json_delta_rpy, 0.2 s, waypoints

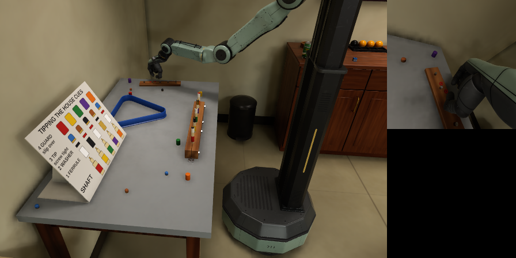R 764 -310 45, 2 -2 -100, 73 -69 2, 11, tips 22 35 129, 24 77 131, 8 53 89, -13 49 79. Base. Camera 346 1323 767, 9 -83 -55, -99 -11 1

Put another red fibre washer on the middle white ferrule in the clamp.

{"arm": {"position": {"x": 4.3, "y": -4.7, "z": -6.2}, "rotation": {"roll": -0.4, "pitch": -0.4, "yaw": 0.0}, "thumb": {"thumb_x": 0.1, "thumb_y": -0.7, "thumb_z": -0.4}, "index": {"index_x": 0.0, "index_y": -0.1, "index_z": -0.1}, "middle": {"middle_x": -0.1, "middle_y": 0.2, "middle_z": -0.2}, "ring": {"ring_x": 0.0, "ring_y": -0.7, "ring_z": -0.7}}}
